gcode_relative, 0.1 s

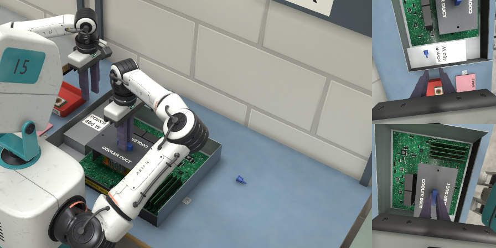R 421 -27 85, 0 0 -100, -100 -3 0, 13. L 512 192 106, 0 -1 -100, -100 -3 0, 34. Base. Camera -529 -819 1265, 64 40 -66, 58 -81 7

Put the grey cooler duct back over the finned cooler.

T1 G91 G1 X0.0 Y0.0 Z-3.1 A0.0 B0.0 C0.0 S0.0
